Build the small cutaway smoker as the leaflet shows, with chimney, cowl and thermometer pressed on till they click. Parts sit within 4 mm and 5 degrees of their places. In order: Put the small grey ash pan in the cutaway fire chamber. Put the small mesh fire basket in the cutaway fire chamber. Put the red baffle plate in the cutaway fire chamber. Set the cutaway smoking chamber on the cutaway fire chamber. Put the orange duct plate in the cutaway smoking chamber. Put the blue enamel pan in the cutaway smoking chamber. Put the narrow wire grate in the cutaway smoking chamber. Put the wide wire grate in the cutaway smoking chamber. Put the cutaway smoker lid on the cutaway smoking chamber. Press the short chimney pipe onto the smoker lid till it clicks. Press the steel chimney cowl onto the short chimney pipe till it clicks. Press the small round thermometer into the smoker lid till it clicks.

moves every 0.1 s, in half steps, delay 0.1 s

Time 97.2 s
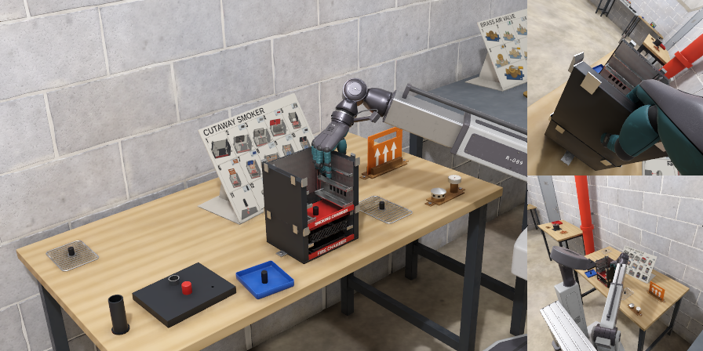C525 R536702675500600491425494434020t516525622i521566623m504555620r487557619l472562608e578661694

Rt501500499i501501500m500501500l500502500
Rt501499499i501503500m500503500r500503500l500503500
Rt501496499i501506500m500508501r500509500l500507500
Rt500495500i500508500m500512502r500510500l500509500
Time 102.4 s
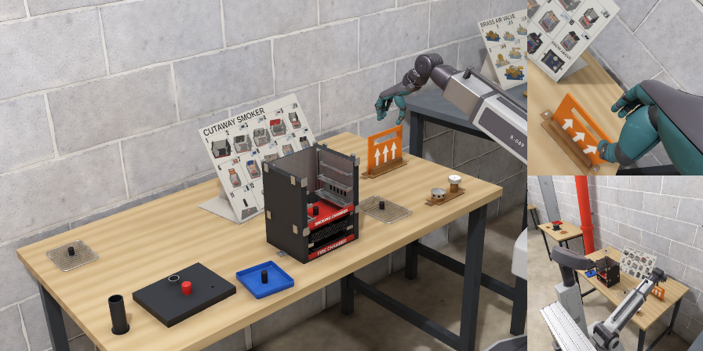C525 R592702775495600504422494562050t515515622i521580623m504580623r487580619l472582606e633662741

R483534489r500495500l500495501
R488538495i500495500m500495500r500495500l500495501
R496536499t500502500m500495500r500495500l500495501
R499528501501498501500i500496500m500495500r500495500l500495500
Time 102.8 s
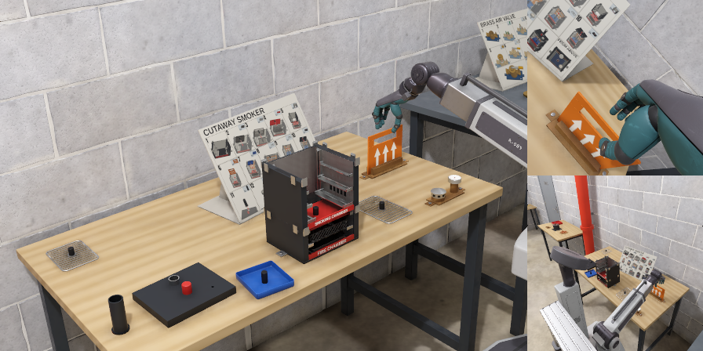C525 R589709773496600504421494561040t515519622i521573623m504574623r487574619l472575608e631667739

Rt500504500i500496500m500495500r500495500l500496500
R501506501t500504500m500495500r500495500l500496500
Rt500504500i500496500m500495500r500495500l500494500
Rt500504500i500496500m500495500r500495500l500494500
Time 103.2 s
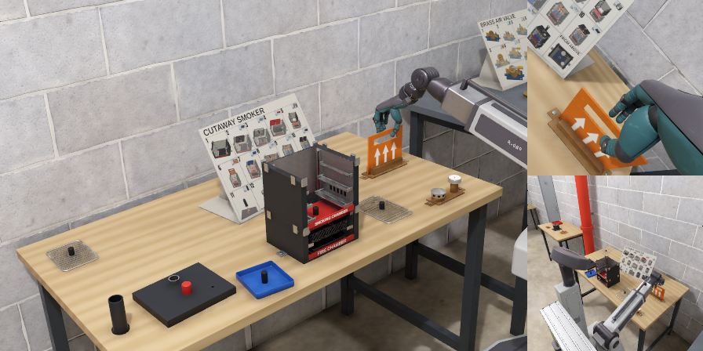C525 R589712773495600504421493560030t515523622i521569623m504567623r487567619l472570608e631671739

Rt500504500i500496500m500495500r500495500l501494500
Rt499504500i500496500m500495500r500495500l501495500
R499500501t499505500i500496500m500495500r500495500l500495500
Rt500505500i500496499m500495500r500495500l500495500
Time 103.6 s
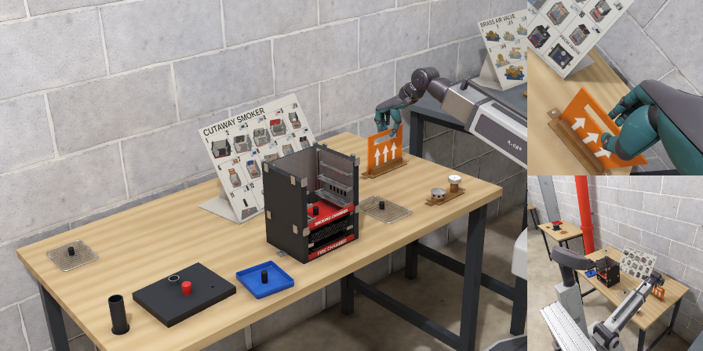C525 R589712773495600504421493560020t515527622i521564623m504561623r487561619l473562608e631671739

Rt500505500i500496499m500495500r500495500l500495500
Rt500505500m500495500r500495500l500495499
Rt500505500i500500501m500495500r500495500l500496499
Rt500505500m500496500r500496500
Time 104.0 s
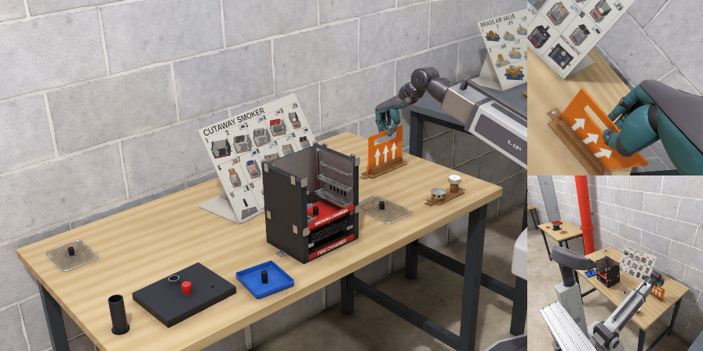C525 R589712773495600504421493560009t515533622i521559622m504554623r487555619l472555607e631671739

Rt500505500
Rt500505500i500498499l500501501
Rt500501500i500496499
Ri500499500
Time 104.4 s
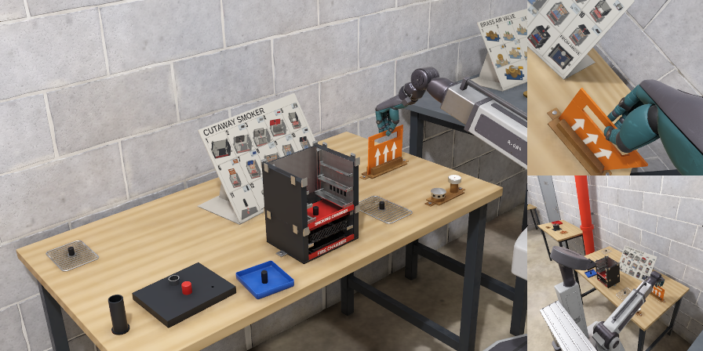C525 R589712773495600504421493560003t515538622i521559622m504552623r487552619l472555607e631671739

Ri500502501l500498500
Ri500501501
Ri500497500
Ri500496499
Ri500495499
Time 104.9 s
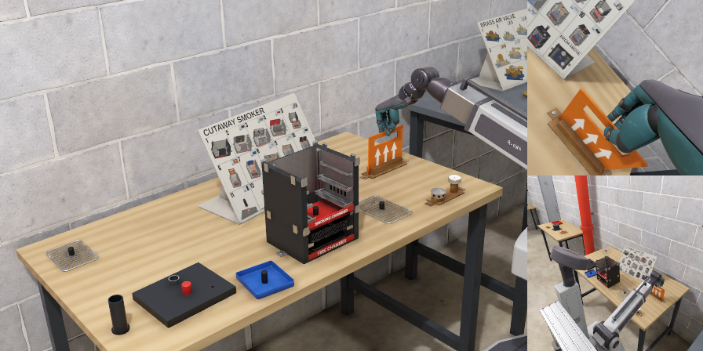C525 R589712773495600504421493560003t515537622i521558622m504552623r487552619l472553607e631671739

Ri500496499
Rt501512496i500496499m500497499r500497500l500497499
Rt503523490i499491497m501494497
Rt505527487i499489496m501493496
Rt504524488i499488496m501492496
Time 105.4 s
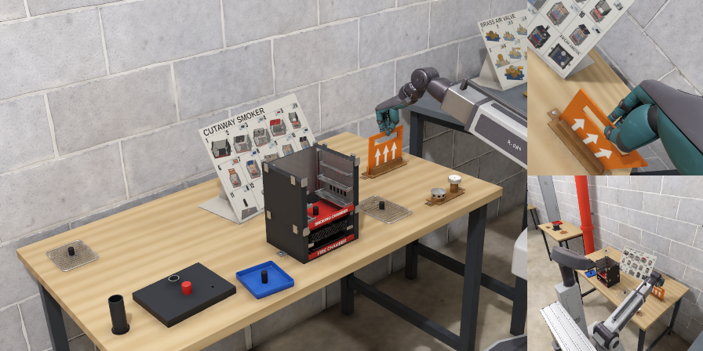C525 R589712773495600504421493560000t515539622i521555621m504551623r487549620l472551606e631671739

Ri499487495
Rt502522488
hold
Rt502522489
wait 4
R500484503
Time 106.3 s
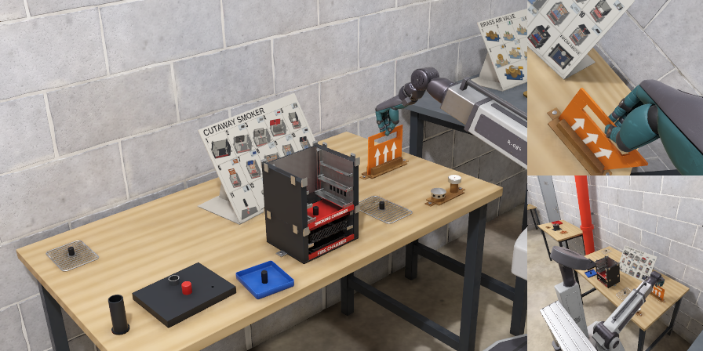C525 R589712773495600504421493560000t516540621i520556621m504552623r487549620l472550606e631671739

R500466503
R501440501
R499420501499498499500
R492404500500490500500
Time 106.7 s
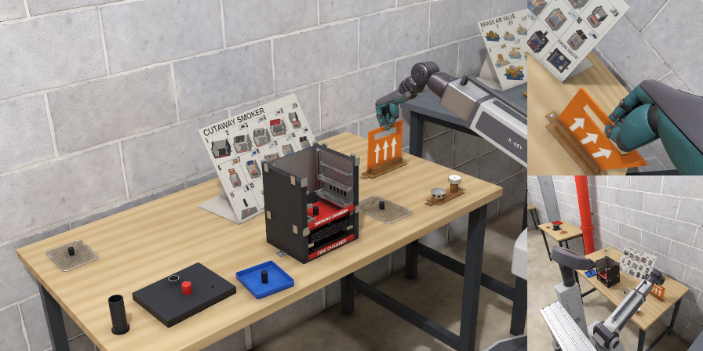C525 R589705773495600504421493560000t516540621i520556621m504552623r487549620l472550606e631665739

R484396499499484501500
R480394498499480501500
R477392498500478500500
R477394498500478500500
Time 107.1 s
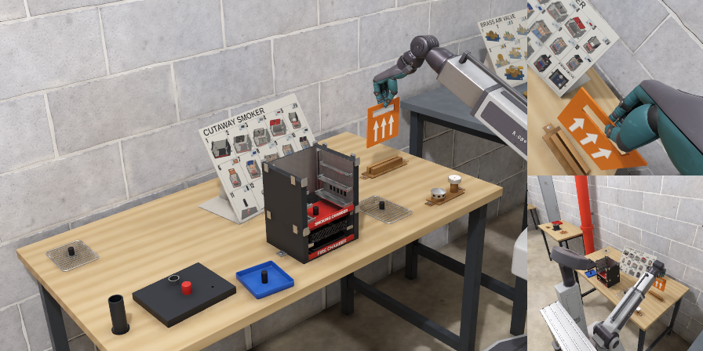C525 R586684772494600503415493552000t516540621i520556621m504552623r487549620l472550606e629647742

R480394498500478500500
R481394497499478499500
R481394497499478499500
R483400498499478501500
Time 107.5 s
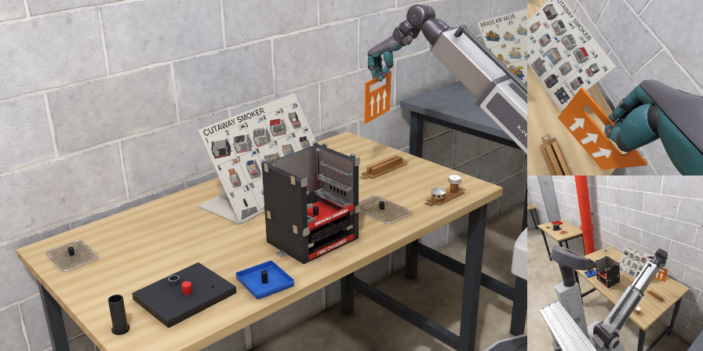C525 R581662771495600503408494538000t516540621i520556621m504552623r487549620l472550606e625627747

R484408499499480501500
R489426500500484500500
R493446499500490500500
R497470500499494501500
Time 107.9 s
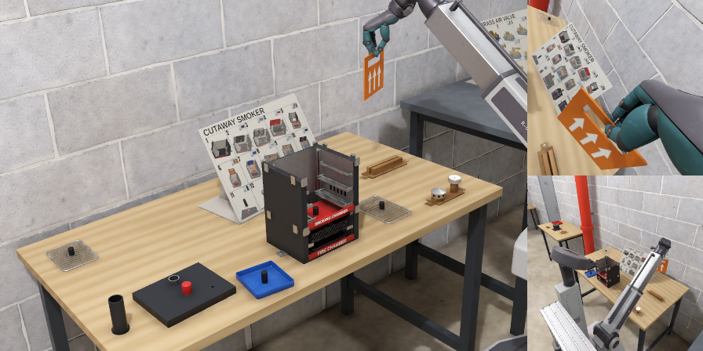C525 R578643771494600502403494525000t516540621i520556621m504552623r487549620l472550606e622609751

hold
R500500503500500500500
hold
hold
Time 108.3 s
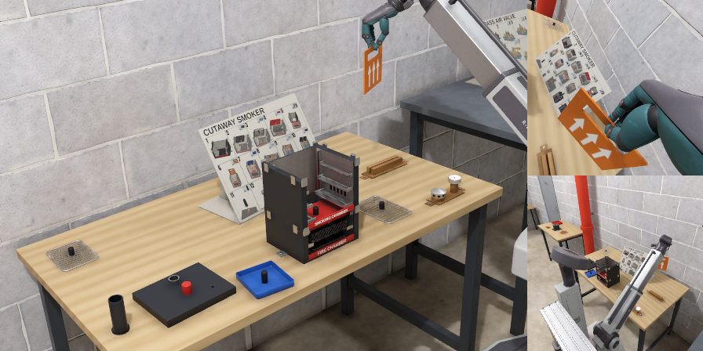C525 R577640770494600501403494522000t516540621i520556621m504552623r487549620l472550606e621606752

hold
B499502499
B498506498
B496510497
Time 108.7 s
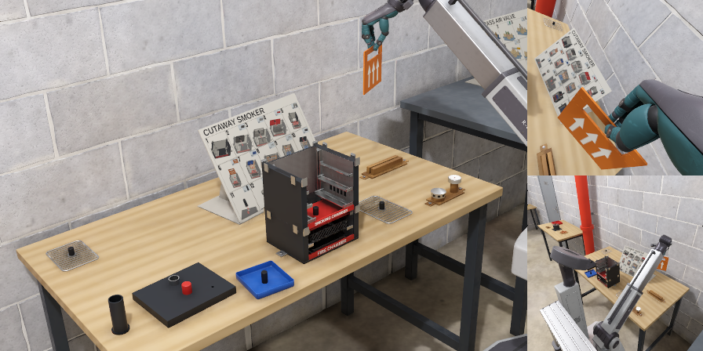C525 R577640770494600501403494522000t516540621i520556621m504552623r487549620l472550606e621606752

B494514495
B492519494
B490523492
B488527491
